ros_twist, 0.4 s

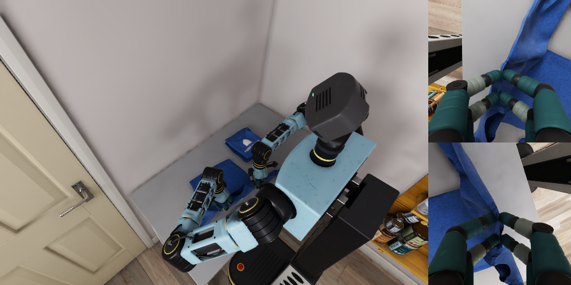R 260 -64 141, -14 9 -99, -89 44 16, 0, tips 19 -9 129, 19 6 128, -19 8 128, -19 -8 128. L 298 135 142, -21 -7 -98, 96 17 -22, 0, tips 19 11 129, 19 -5 127, -19 -7 128, -19 7 128. Base. Camera -25 480 1146, 48 -44 -76, -69 -72 -2

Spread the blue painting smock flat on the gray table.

right_twist: {linear: {x: 0.013, y: -0.006, z: 0.008}, angular: {x: -0.07, y: -0.18, z: 0.42}}
right_gripper: {position: 0.000}
right_thumb: {thumb_x: 0.000, thumb_y: 0.000, thumb_z: 0.000}
right_index: {index_x: 0.000, index_y: 0.000, index_z: 0.000}
right_middle: {middle_x: 0.000, middle_y: 0.000, middle_z: 0.000}
right_ring: {ring_x: 0.000, ring_y: 0.000, ring_z: 0.000}
left_twist: {linear: {x: 0.002, y: 0.016, z: 0.006}, angular: {x: 0.05, y: -0.28, z: -0.41}}
left_gripper: {position: 0.000}
left_thumb: {thumb_x: 0.000, thumb_y: 0.000, thumb_z: 0.000}
left_index: {index_x: 0.000, index_y: 0.000, index_z: 0.000}
left_middle: {middle_x: 0.000, middle_y: 0.000, middle_z: 0.000}
left_ring: {ring_x: 0.000, ring_y: 0.000, ring_z: 0.000}
cmd_vel: {linear: {x: 0.000, y: 0.000}, angular: {z: 0.000}}
